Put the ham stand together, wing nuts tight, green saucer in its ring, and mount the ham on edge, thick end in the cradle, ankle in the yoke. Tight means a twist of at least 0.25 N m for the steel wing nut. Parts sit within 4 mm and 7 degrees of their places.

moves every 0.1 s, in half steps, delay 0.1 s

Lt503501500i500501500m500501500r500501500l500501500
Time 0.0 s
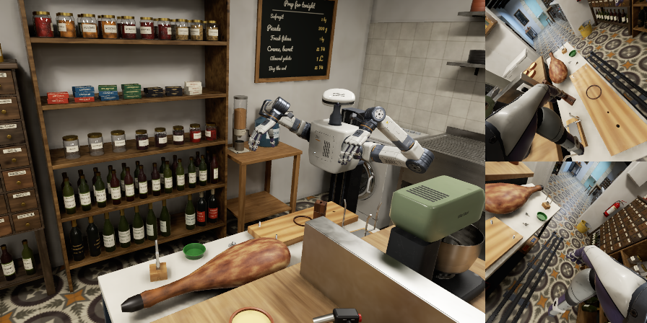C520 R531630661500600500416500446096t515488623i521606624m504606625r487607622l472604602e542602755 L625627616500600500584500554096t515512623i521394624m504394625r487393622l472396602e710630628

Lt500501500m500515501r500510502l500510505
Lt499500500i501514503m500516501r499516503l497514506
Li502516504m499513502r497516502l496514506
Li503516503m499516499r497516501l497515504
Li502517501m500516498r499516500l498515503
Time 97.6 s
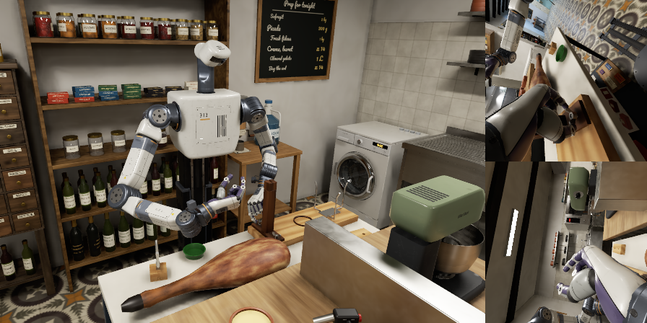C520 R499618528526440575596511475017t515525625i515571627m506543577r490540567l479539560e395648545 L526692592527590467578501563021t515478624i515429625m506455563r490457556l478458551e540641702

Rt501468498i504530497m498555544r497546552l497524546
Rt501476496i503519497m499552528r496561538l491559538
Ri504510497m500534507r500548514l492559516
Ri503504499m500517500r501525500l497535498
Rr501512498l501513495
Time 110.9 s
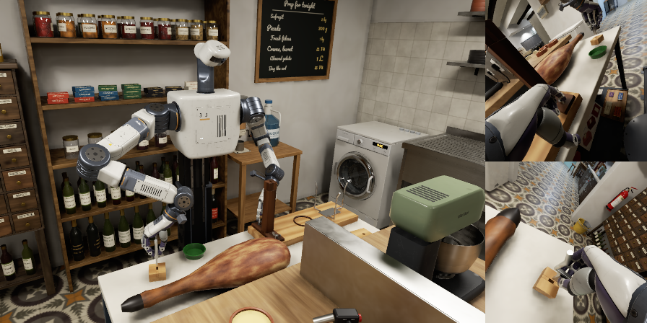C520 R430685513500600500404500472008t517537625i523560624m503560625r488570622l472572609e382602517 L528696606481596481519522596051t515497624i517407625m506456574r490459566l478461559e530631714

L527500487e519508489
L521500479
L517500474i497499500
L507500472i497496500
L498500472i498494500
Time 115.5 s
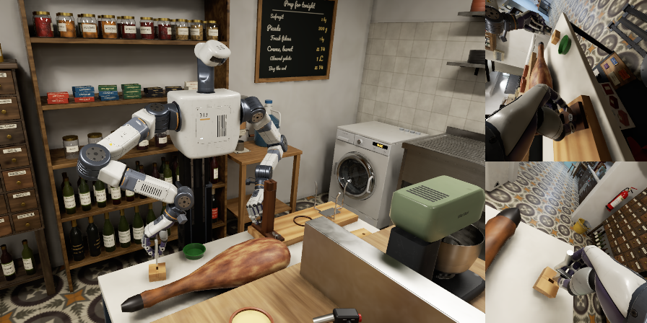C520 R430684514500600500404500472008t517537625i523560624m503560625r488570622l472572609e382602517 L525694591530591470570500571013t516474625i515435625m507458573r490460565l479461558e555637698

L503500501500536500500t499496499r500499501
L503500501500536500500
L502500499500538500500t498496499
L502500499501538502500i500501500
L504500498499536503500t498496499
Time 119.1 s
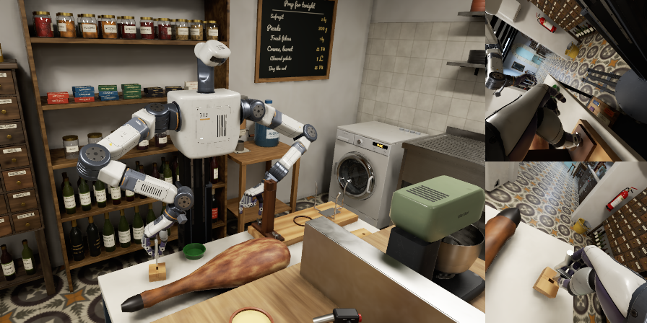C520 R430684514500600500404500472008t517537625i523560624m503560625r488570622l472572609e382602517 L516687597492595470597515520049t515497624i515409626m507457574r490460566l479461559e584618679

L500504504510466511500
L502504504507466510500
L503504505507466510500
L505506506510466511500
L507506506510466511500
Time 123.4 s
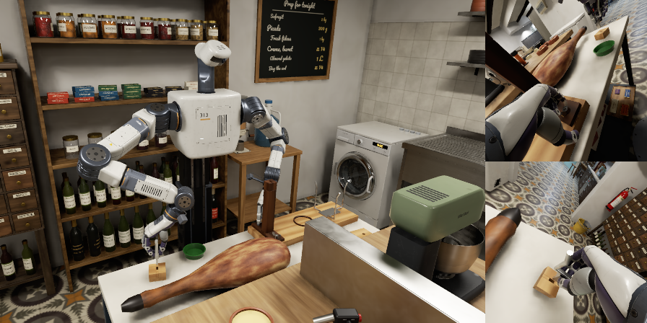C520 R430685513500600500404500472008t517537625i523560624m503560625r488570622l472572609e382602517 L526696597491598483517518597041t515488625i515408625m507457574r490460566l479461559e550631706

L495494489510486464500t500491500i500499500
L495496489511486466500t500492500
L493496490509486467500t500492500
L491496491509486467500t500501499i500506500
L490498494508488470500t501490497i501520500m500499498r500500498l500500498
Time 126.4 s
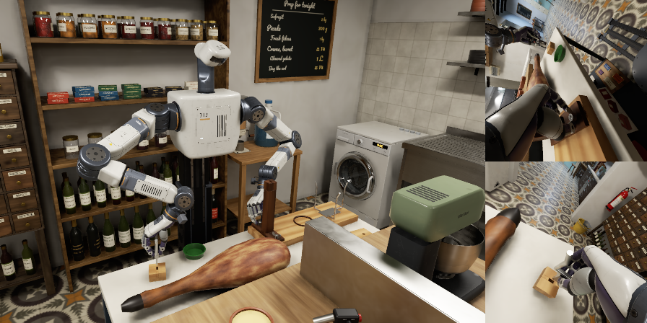C520 R430684514500600500404500472008t517537625i523560624m503560625r488570622l472572609e382602517 L525694592525591466580500560013t516474625i515434625m507457574r490460566l478461559e570629691

L503498501500538500500t498495499i500502500
L502500499499538503500t497494499
L502500499499536503500
L502498499500536500500i501503500
L502500499500538500500t496494499
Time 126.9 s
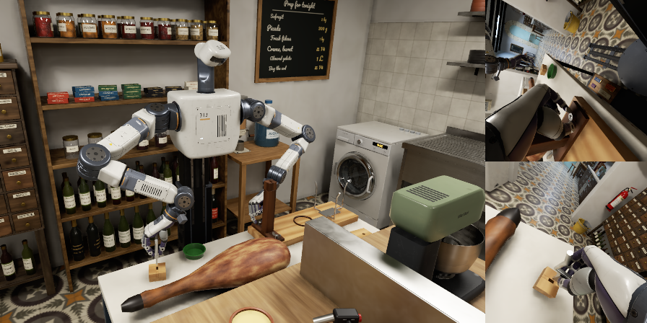C520 R430684514500600500404500472008t517537625i523560624m503560625r488570622l472572609e382602517 L526694592513591460595500530013t517473625i515433626m507457574r490460566l478461559e583619680

L501500497500538500500i501505499
L501500497500538500500i501506499
L501500497500538500500t495495498i501507498
L501500497500536500500t494494498
L498500496501524502500t493495498i501509498
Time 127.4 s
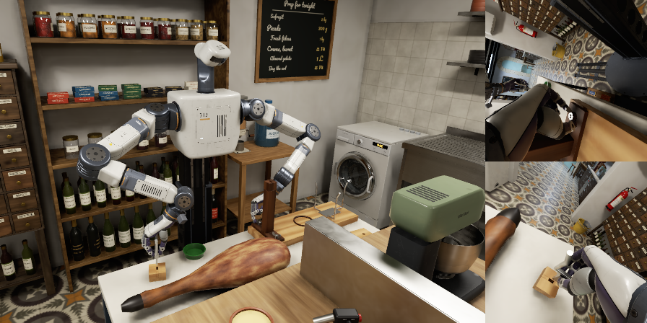C520 R430684514500600500404500472008t517537625i523560624m503560625r488570622l472572609e382602517 L526694592499591458600499497012t518471625i514432626m507457574r490460566l478461559e588617673

Lt492495498
Lt491495499i502510498
L500500500500500500500
L500500500500504500500t490494498i502511497
L499500498500510500500t490494498
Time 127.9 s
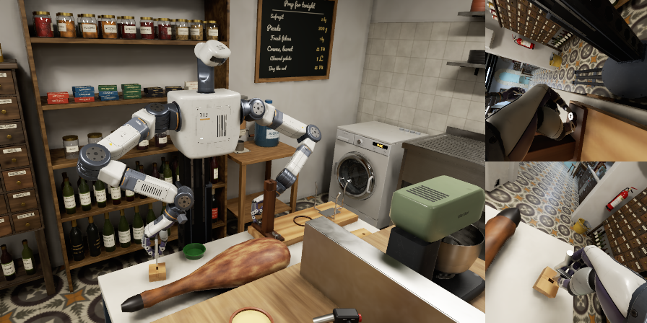C520 R430684514500600500404500472008t517537625i523560624m503560625r488570622l472572609e382602517 L526694592495591458599500488012t518472625i514432626m507456574r490460566l478461559e588617672

L498500496498514501500t490494498i502512497
L498500496498516501500t489493498i502512497
L500500496500524500500i502512497
L500500496500532500500t488493498i502513497
L500500496500526500500
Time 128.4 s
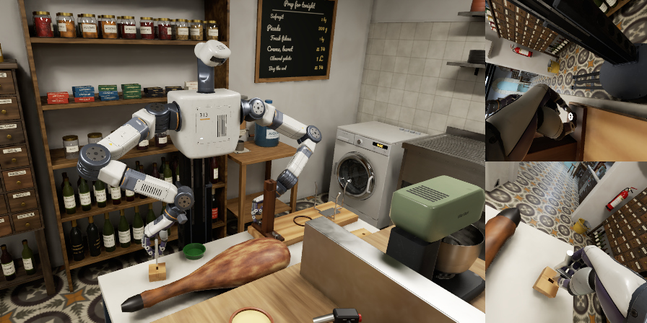C520 R430684514500600500404500472008t517537625i523560624m503560625r488570622l472572609e382602517 L526694592490591459597500476012t518472625i515433626m507456574r490460566l478461559e588618669

Lt487492497i502514496
hold
Lt486493497i503515496
Li503516496
Lt485492497
R500498500 Lt485496497i503513496
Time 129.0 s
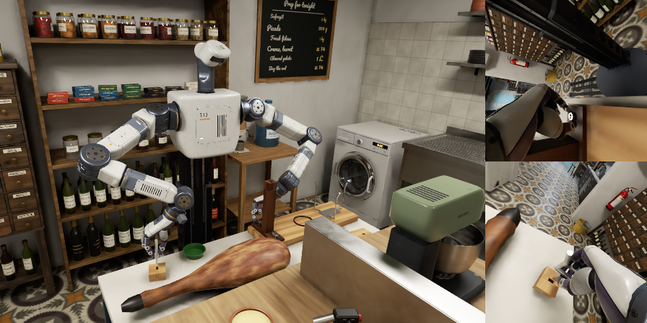C520 R430684514500600500404500472008t517537625i523560624m503560625r488570622l472572609e382602517 L526694592486591461594500467012t518472625i515433626m507456574r490460566l478461559e588619667

R508476512502512499500 L498500496t483510497i502499497
R517448527501528497500e507484492 Lt483513497i502496498
R524434537501536497500e517470485 L497494499498494501500t482515497i502494498
R525432539503538496500e518456483 L499486498497484499500t484515498i501494500
R524432537505538496500e521450483 L499484503500486500500t493510499i499492501
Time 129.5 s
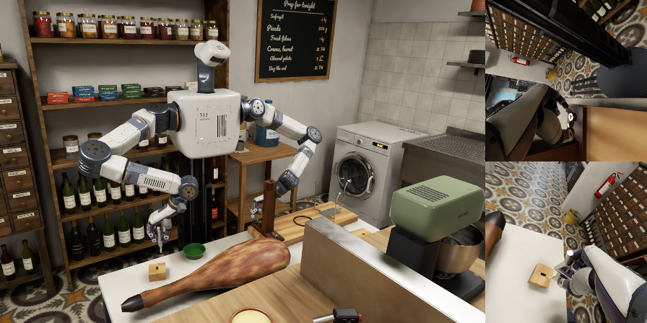C520 R434673520502600500400502492008t517537625i523560624m503560625r488570622l472572609e383599516 L526693592488591459596500471028t503485622i517428623m507456574r490460566l478461559e588619668

R524430537503540496500e515446484 L502480508t510502502i498493502
R525430539503538496500e514444487 L503466516t514498503i499495501
R524432542503538496500e513440490 L507452523t511497502
R524430542503538496500e508450494 L504464518t506498501i500499500
R525430539505540496500e502464499 Le503488507
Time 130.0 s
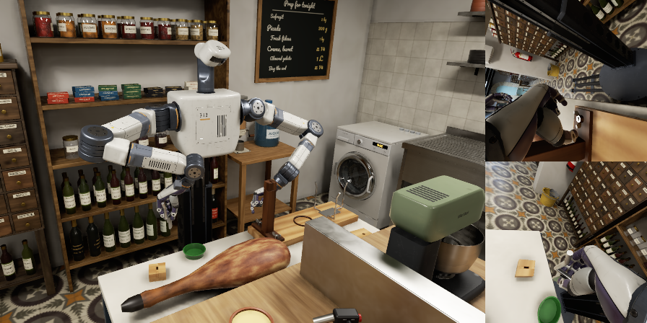C520 R441655530506600500404506528008t517537625i523560624m503560625r488570622l472572609e388584512 L527684596490591459597500475036t513488624i515419625m507456574r490460566l478461559e590612673

R525432539505538496500 L498498501
R525432539503538496500 L499500498
R525430539502538495500
R525430539504538494500
R524430542505540496500
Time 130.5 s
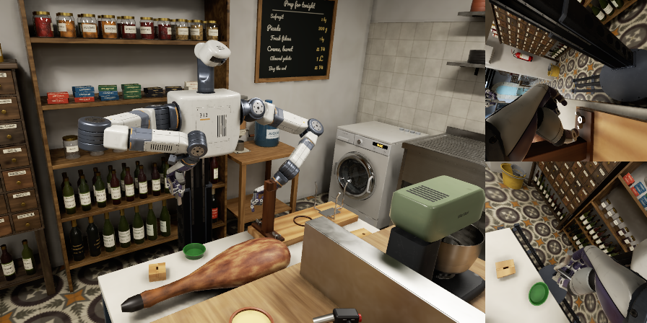C520 R447636541511599499420509559008t517537625i523560624m503560625r488570622l472572609e388576512 L527684596489591459597500475035t515488624i515419625m507456574r490460566l478461559e590610673

R523432540503540496500
R525432539503538496500e498462505
R525432539505538496500
R525432539502538495500
R525432539502538495500
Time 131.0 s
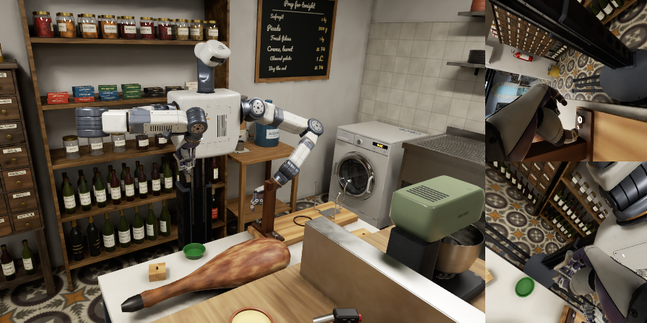C520 R454617552513599497447510584008t517537625i523560624m503560625r488570622l472572609e387567513 L527684596489591459597500475035t515488624i515419625m507456574r490460566l478461559e590610673

R528434540503538496500
R530440539505538496500
R536450534505538496500
R541460531504536498500
R549472530504538498500
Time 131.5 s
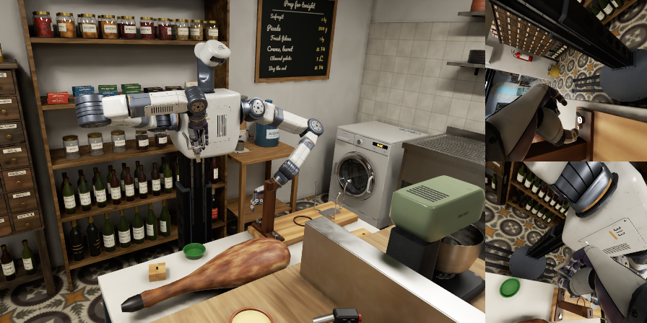C520 R462602562515599494480509598008t517537625i523560624m503560625r488570622l472572609e388559515 L527684596489591459597500475035t515488624i515419625m507456574r490460566l478461559e590610673

R555484527504538498500e527470501
R564498523504538500500e537470498
R569510520504538500500
R577524517505538502500
R582532514505538502500
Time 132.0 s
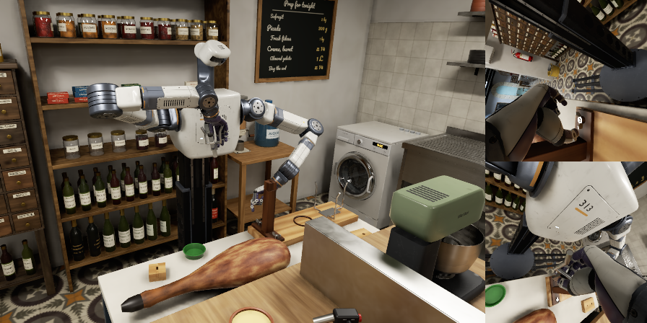C520 R479600569512599493516506599008t517537625i523560624m503560625r488570622l472572609e398551515 L527684596489591459597500475035t515488624i515419625m507456574r490460566l478461559e590610673

R584536514505536502500
R583538512505536502500
R584538514505538502500
R584538514504538503500
R586538513503538501500
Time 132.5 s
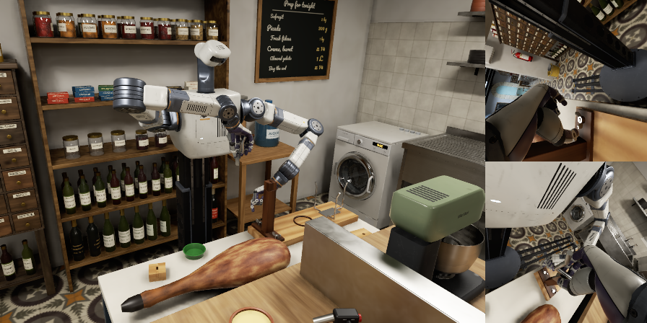C520 R504611573505600495552502585008t517537625i523560624m503560625r488570622l472572609e422544515 L527684596490591459597500475035t515488624i515419625m507456574r490460566l478461559e590610673

R586538513504538500500
R584538514505536502500
R583538512504536503500
R583538512504538503500e590456559
R583536512504538500500e590446579
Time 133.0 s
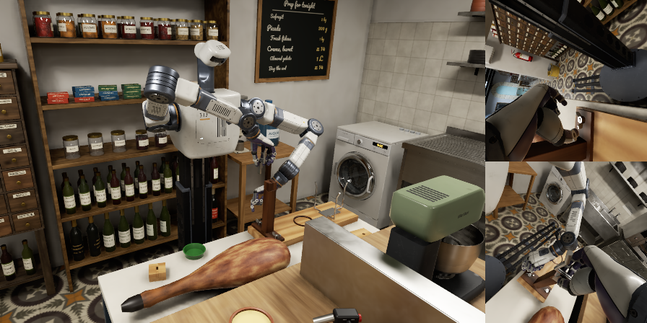C520 R524620576500600498576501565008t517537625i523560624m503560625r488570622l472572609e440538522 L527684596489591459597500475035t515488624i515419625m507456574r490460566l478461559e590610673

R557526508502526499500e564460565
R523510502e527482529
Re503494507
hold
hold
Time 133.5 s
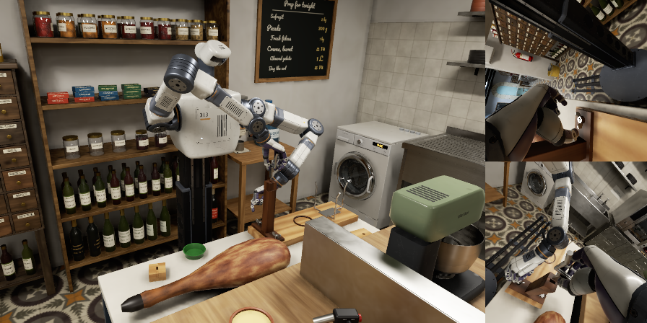C520 R534625578500600500585500553008t517537625i523560624m503560625r488570622l472572609e453531534 L527684596489591459597500475035t515488624i515419625m507456574r490460566l478461559e590610673

hold
hold
hold
hold
L499500498
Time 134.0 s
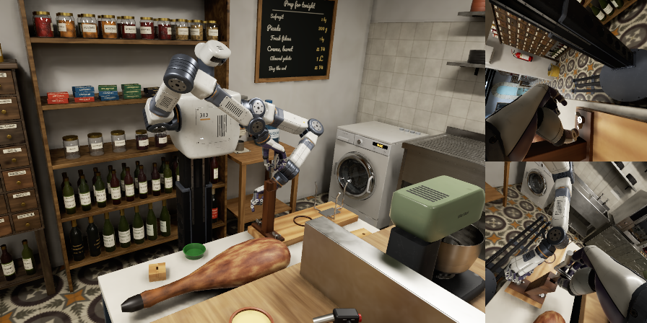C520 R534625578500600500585500553008t517537625i523560624m503560625r488570622l472572609e453530534 L527684596489591459597500475035t515488624i515419625m507456574r490460566l478461559e590610673

hold
R500500500
hold
hold
R502506499500496504500
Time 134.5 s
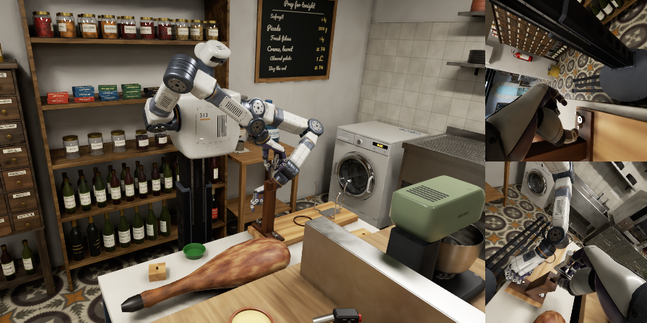C520 R534625578500600500585500553008t517537625i523560624m503560625r488570622l472572609e453531534 L527684596489591459597500475035t515488624i515419625m507456574r490460566l478461559e590610673

R502514499497494508500e515512499
R502516499e516504506
R503512501e512502506 L502500499
R501512502e508504503
R498514501e507506501
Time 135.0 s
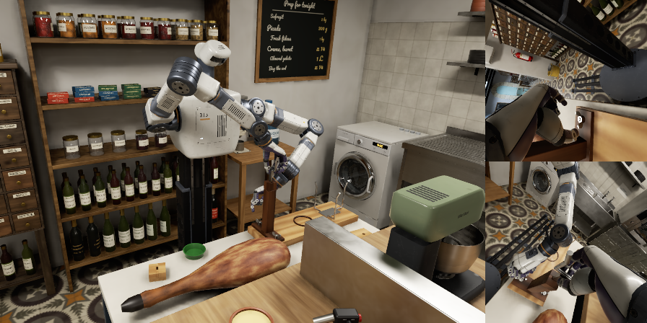C520 R534628578496600498583504555008t517537625i523560624m503560625r488570622l472572609e456532534 L527684596489591459597500475035t515488624i515419625m507456574r490460566l478461559e590610673

R498520501
R500524500
R500526500e511516495
R500522500
R498512501
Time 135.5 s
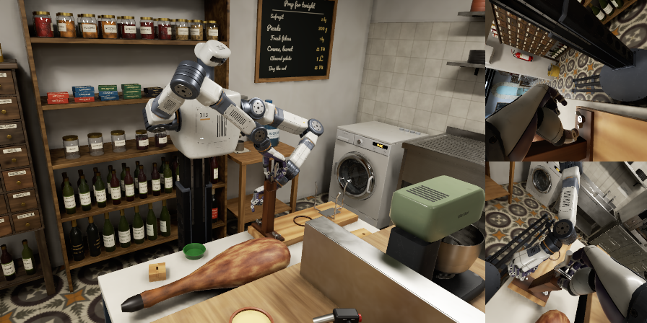C520 R534634578496600498583504555008t517537625i523560624m503559625r488570622l472572609e459535534 L527684596489591459597500475035t515488624i515419625m507456574r490460566l478461559e590610673

R498504501
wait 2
Rt501516495i499492498m501494498
Rt500501500i500499500m500499500
Rt500498500i500502500m500502500r500502500l500502500
Rt500496500i500504500m500504500r500505500l500505500
R499502498t500487499i500507500m500511500r500509500l500509500
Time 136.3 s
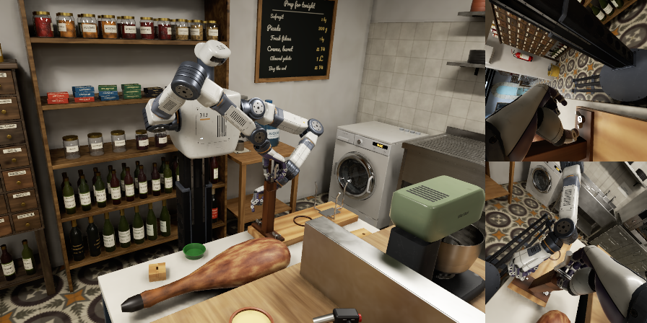C520 R534635578497600498583504555011t517535626i523561624m503561625r488570622l472572609e459536534 L527684596489591459597500475035t515488624i515419625m507456574r490460566l478461559e590610673

Rt499479499i499523501m500517500r500515501l501516499
Rt499474500i499530502m500528500r500526501l500522495
Rt499468499i499531500m501534500r500525500l500518495
Rt499476499i499518499r500517498l500511495
Rt500485498m501514499r500508498l500505497
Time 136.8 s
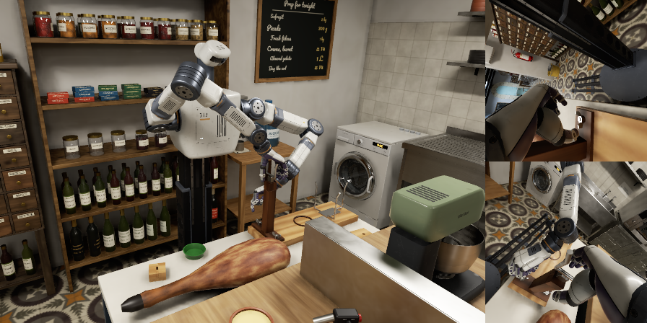C520 R534636578496600498583504555074t516504626i522595626m503593626r488599623l472598606e459536534 L527684596489591459597500475035t515488624i515419625m507456574r490460566l478461559e590610673

Rt500493498i499505498l500504498
Rm500501500
Ri500503499
Ri500500501
Ri500500501
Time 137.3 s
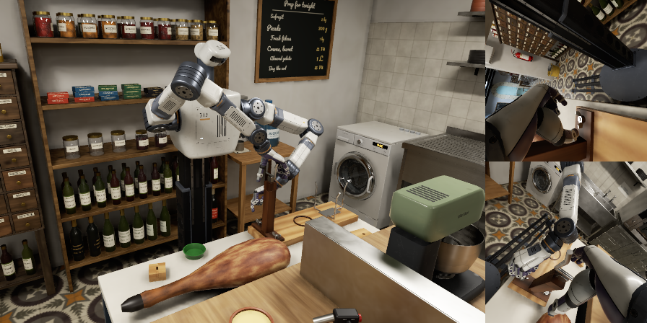C520 R534636578497600498583504555096t516488623i521606624m504606625r488607621l472604602e459536534 L527684596489591459597500475035t515488624i515419625m507456574r490460566l478461559e590610673

hold
R500500500500498500500
hold
hold
hold
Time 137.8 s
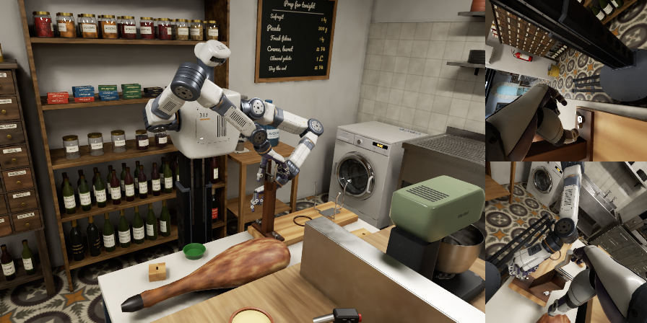C520 R534635578497600498583504556096t516488623i521606624m504606625r488607621l472604602e459536533 L527684596489591459597500475035t515488624i515419625m507456574r490460566l478461559e590610673

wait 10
Lt500502501i500497501m500500503
Lt500508501i501490501m499497518r500501509l500500502
Lt500516500i504486501m498477541r499493535l501502520
Lt500520498i505481498m498456544r497467552l498482544
Lt500516498i504486498m499448530r498441542l492447543
Lm500460510r499447519l491439521
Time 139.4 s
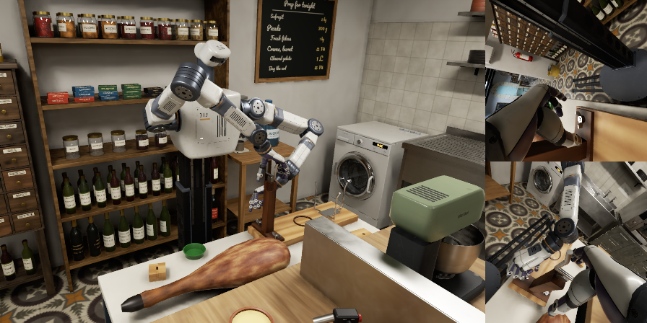C520 R534636578497600498583504556096t516488623i521606624m504606625r488607621l472604602e459536533 L527684596489591459597500475069t515503625i519402626m504435616r489453604l479462584e590610673

Lm500478500r501470502l496460500
Lm500491499r500486498l501484495
Lr500492499l501492496
R500492500 L498498510500496500500r500495499
R500460500 L491488542504486503500
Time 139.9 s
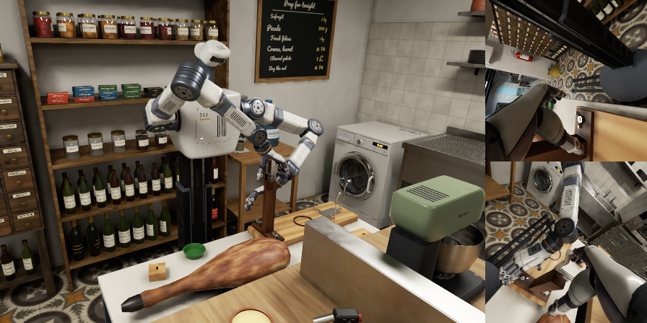C520 R534636578497600498583504556096t516488623i521606624m504606625r488607621l472604602e459536533 L527684596489591459597500475096t515512623i521394624m504394625r488395622l472399604e590610673

R500426500e467466505 L482482566508476503500l500498499
R499410503e461462507 L465486548511468504500
R493412499502502499500e456472496 L449496509512466506500
R478420482511510499500e434484478 L442502481512466506500
R461426465520516500500e414490468 L439504465512466506500
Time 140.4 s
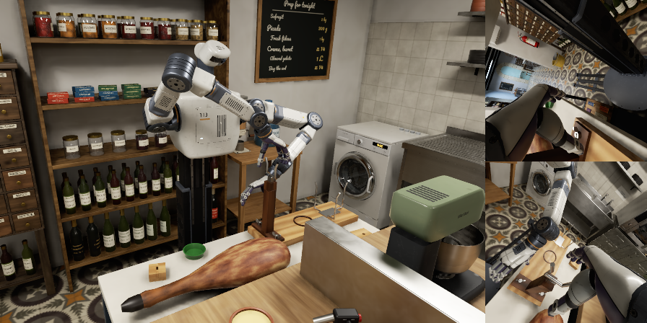C520 R533617578497600498583503555096t516488623i521606624m504606625r488607621l472604602e451529533 L520681606495593464600504497096t515512623i521395624m504394625r488393621l472395602e590604680

R449436458524520500500e406490474 L437504457512464506500
R442442457526524499500e399486483 L435506456512464506500
R441446459528524498500e397490489 L433506456512464506500
R445450458528524498500 L437506455512464506500
R447456454528524498500 L438506452512462506500
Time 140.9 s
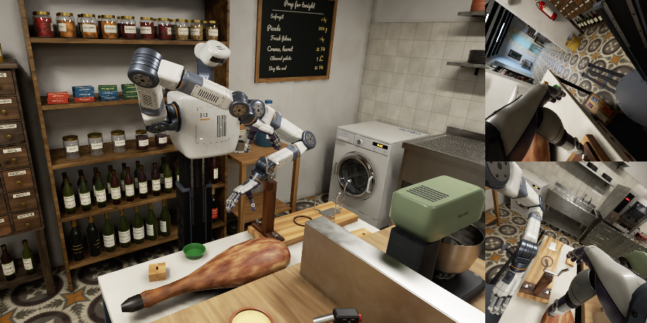C520 R519598567502597523593490535096t516488623i521606624m504606625r488607621l472604602e419527527 L501683594501597475594508534096t515512623i521395624m504394625r488393621l472395602e577634671

R450462451528524498500 L437508450511464504500
R452466450528524498500 L435508451511464504500
R454468453526524499500 L436508453511464504500
R455470457526524499500 L434510449512464506500
R459476455528524498500 L433510443512466506500
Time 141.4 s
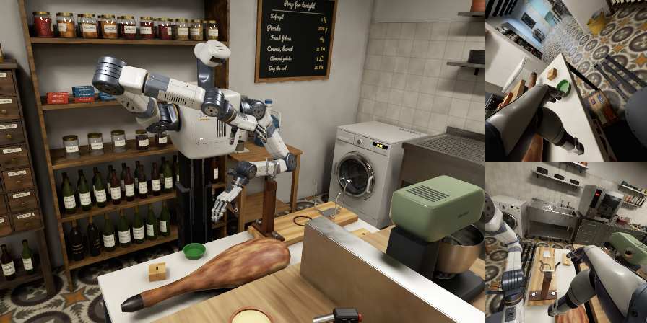C520 R506588555512588545598482509096t516488623i521606624m504606625r488607621l472604602e395535524 L484686581503599487576506564096t515512623i521395624m504394625r488393621l472395602e551657662

R461480450528524498500 L432512435511466504500
R463484449528524498500 L432514426509468505500
R465488450526524499500 L437516417508472503500
R468492451528524498500 L442518410506476504500
R472498451525524497500 L447518408504482503500
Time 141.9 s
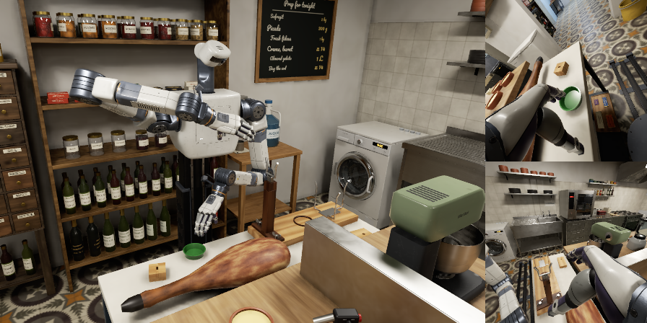C520 R496583543526574562596481482096t516488623i521606624m504606625r488607621l472604602e378545525 L466690561501600498554501584096t515512623i521395624m504394625r488393621l472395602e523666644

R474502450526524499500 L454516416504486503500e445496426
R476504449528524498500 L474510450501492502500e478494453
R478504453525522497500 L492504484
R488502475514514498500
R497500495
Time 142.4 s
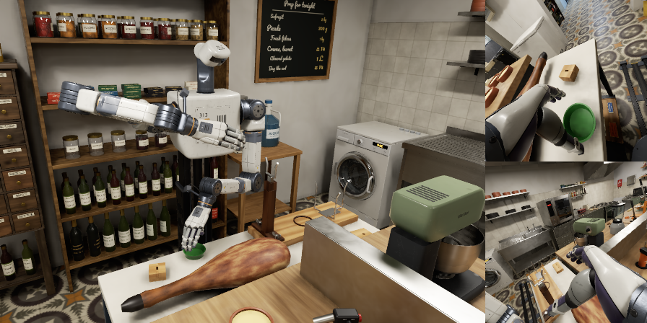C520 R490582531541558571590485459096t516488623i521606624m504606625r488607621l472604602e370552527 L458693547500600500546500589096t515512623i521395624m504394625r488393621l472395602e515665634

R501500502 L503500501500500500500
hold
L500500500
hold
hold
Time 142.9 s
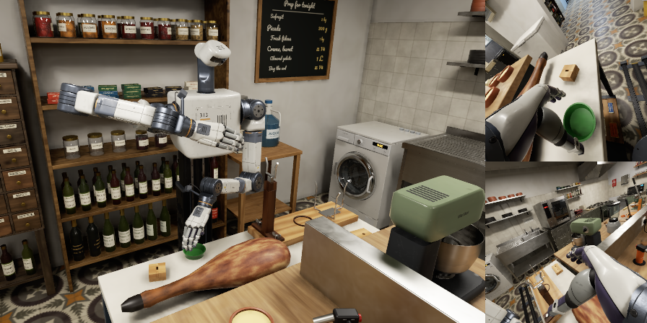C520 R490582530543556571589486457096t516488623i521606624m504606625r488607621l472604602e369553528 L459693547500600500546500589096t515512623i521395624m504394625r488393621l472395602e515665634

hold
hold
hold
hold
hold
L500520500
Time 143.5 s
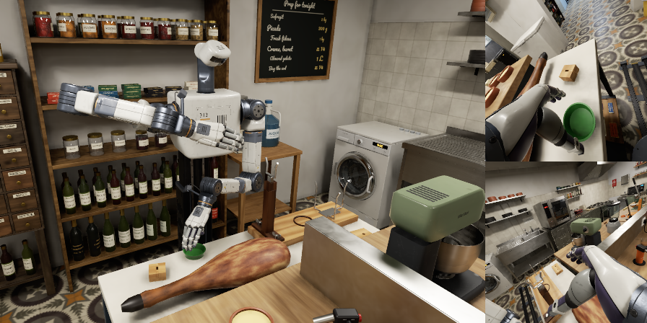C520 R490582530543556571589486457096t516488623i521606624m504606625r488607621l472604602e369553528 L459693548500600500546500589096t515512623i521395624m504394625r488393621l472395602e516665634

L500538500
L500540500
L500534500
L500530500
L500524500
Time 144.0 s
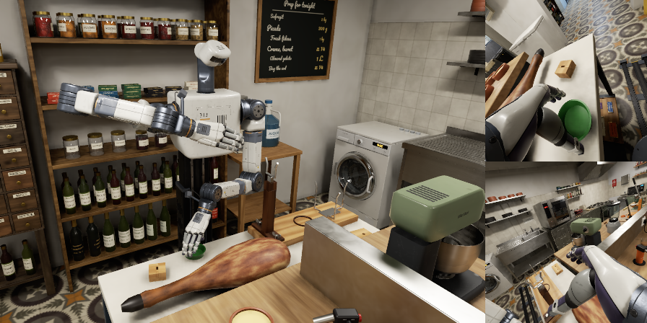C520 R490582530543556571589486457096t516488623i521606624m504606625r488607621l472604602e369553528 L458700547500600500546500589096t515512623i521395624m504394625r488393621l472395602e516665636

L500522500
L500520500
L500512500
hold
L500500500
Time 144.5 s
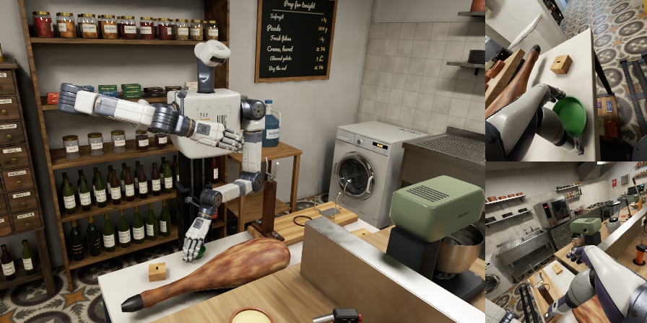C520 R490582530543556571589486457096t516488623i521606624m504606625r488607621l472604602e369553528 L458706548500600500546500589096t515512623i521395624m504394625r488393621l472395602e516665636

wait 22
Lt500490501i500507501m500509500r500510500l500507504
Lm500511500r500511500l500508504
Lt500492501i500507501m500504500r500505500l500504502
Lt500498500m500499500r500504500l500503502
Lt500490501i500505501m500501500l500503501
Lt500479502i500510502m500506500
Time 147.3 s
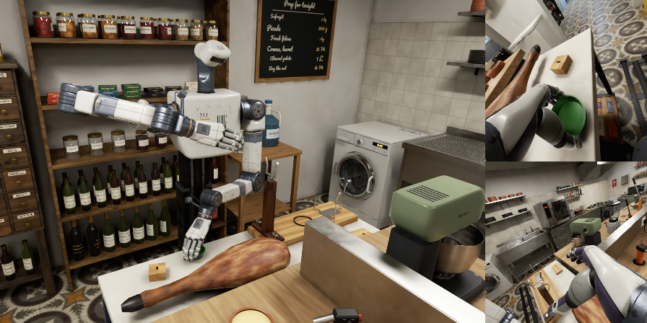C520 R490582530543556571589486457096t516488623i521606624m504606625r488607621l472604602e369553528 L458706548500600500546500589087t515504624i521401625m504401626r488403622l472402606e516665637

L500496500t501474501i500513502m500507500
L500488500t501481501i500512502m500504500
L500476500t501483500m500505500r500502500l500498499
L500460500t501485500i499512501m500504500
L511452510t501487500i499511501
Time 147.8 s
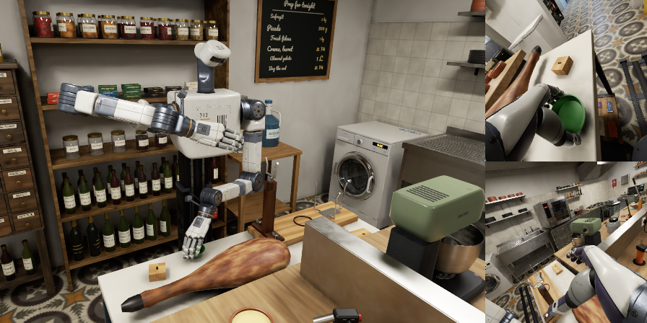C520 R490582530543556571589486457096t516488623i521606624m504606625r488607621l472604602e369553528 L459703548500600500546500589081t515499625i521400625m504404625r488406621l473409609e516665636

L536456534500502500500t501489501i499509501m500503500l499497499
L560468556500506500500t500493501i500507502m500501500
L574476567500506500500t500495501i500505501
L575482571502506499500t500496500i500505501m500499500
L576484572502506499500i499506501m501500500
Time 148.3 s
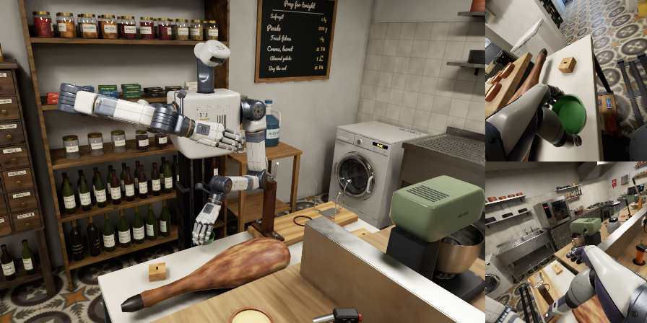C520 R490582530543556571589486457096t516488623i521606624m504606625r488607621l472604602e369553528 L470693558500600499549501587083t515500625i521401625m504404625r488407621l473409608e526665645

L575484571502508499500t500493501i499506501m500501500
L575484571500508500500t500495501i500505501
L576484572500506500500t500496501i500504501m499500500
L576484572502506499500
L575484571502506499500t501493501i500506501
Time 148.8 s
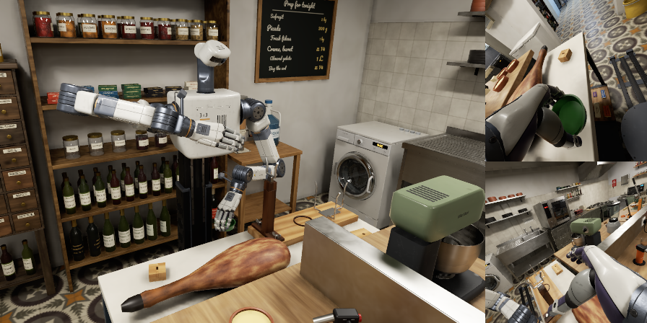C520 R490582530543556571589486457096t516488623i521606624m504606625r488607621l472604602e369553528 L490688577500600499554501584083t515501624i521402625m504404625r488407621l473408608e548657665

L577484570502508499500t501490501i500508501m500501500
L578484567500508500500t501488501i499509501m500502500
L581486564501508502500t500489501i499508501
L584490560503508501500t500491501i499506501
L588492556502510499500t500493501i500505501
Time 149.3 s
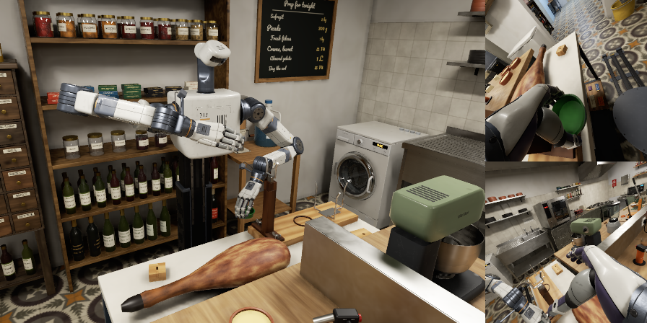C520 R490582530543556571589486457096t516488623i521606624m504606625r488607621l472604602e369553528 L512684596500600499560501580082t515500625i521402625m504405625r488407621l473408608e572632684

L590494555500512500500t500494500m501500500
L591496552500512500500i500505501
L591498543502510499500
L582500534502510499500t501496501i500504501
L575502529500510500500t501497501i500503501m500499500
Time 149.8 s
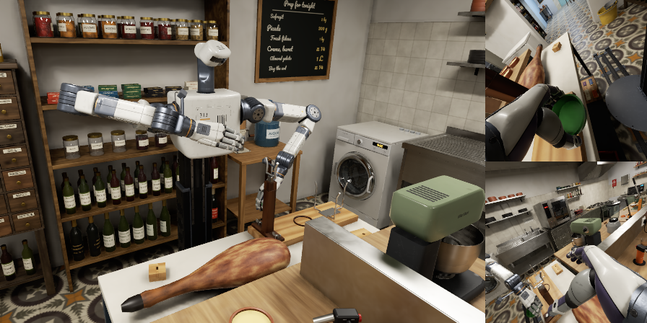C520 R490582530543556571589486457096t516488623i521606624m504606625r488607621l472604602e369553528 L536682611500600500568500574082t515500624i521402625m504404625r488407621l473408608e589592687

L575504522500510500500t500498501
L578510512500512500500
L583514503500514500500t500493501i499506501m500501500
L584520485500516500500t500487501i499508501m500502500
L587528470500518500500t501482501i499511502m500504500
